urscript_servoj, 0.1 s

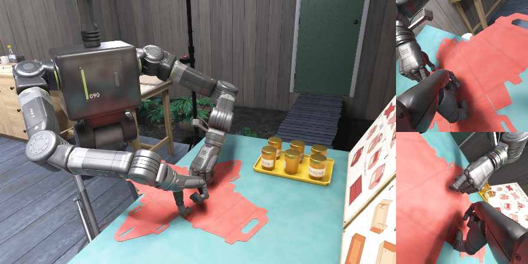R joints 64 6 -60 54 86 -60 -79, 573 76 10, 28 17 -95, -25 96 10, 18, tips 18 24 107, 17 70 108, 6 44 75, -10 40 66, -21 39 60. L joints 54 46 -60 96 81 -67 -36, 461 173 0, -3 11 -99, -25 96 11, 18, tips 17 -24 106, 17 -70 107, 6 -43 74, -10 -40 66, -21 -39 60. Torso joints 268. Base. Camera 1172 -270 554, -78 48 -40, 54 84 -5
servoj([1.1120, 0.0988, -1.0457, 0.9459, 1.5072, -1.0526, -1.3768]) # right
rq_move(208) # right
set_thumb([0.018, 0.024, 0.107]) # right
set_index([0.017, 0.070, 0.108]) # right
set_middle([0.006, 0.044, 0.075]) # right
set_ring([-0.010, 0.040, 0.066]) # right
set_little([-0.021, 0.039, 0.060]) # right
servoj([0.9420, 0.7977, -1.0404, 1.6778, 1.4112, -1.1717, -0.6247]) # left
rq_move(208) # left
set_thumb([0.017, -0.024, 0.106]) # left
set_index([0.017, -0.070, 0.107]) # left
set_middle([0.006, -0.043, 0.074]) # left
set_ring([-0.010, -0.040, 0.066]) # left
set_little([-0.021, -0.039, 0.060]) # left
set_torso([0.268])
set_base([0.000, 0.000, 0.0000])

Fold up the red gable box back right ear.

servoj([1.1021, 0.0815, -1.0460, 0.9187, 1.5045, -1.0395, -1.3971]) # right
rq_move(204) # right
set_thumb([0.017, 0.023, 0.107]) # right
set_index([0.016, 0.070, 0.108]) # right
set_ring([-0.010, 0.040, 0.065]) # right
servoj([0.9400, 0.7857, -1.0567, 1.6634, 1.3888, -1.1750, -0.6166]) # left
rq_move(188) # left
set_index([0.014, -0.085, 0.112]) # left
set_middle([0.007, -0.043, 0.074]) # left
set_ring([-0.010, -0.040, 0.065]) # left
set_little([-0.022, -0.039, 0.060]) # left
set_base([0.000, 0.000, -0.0002])
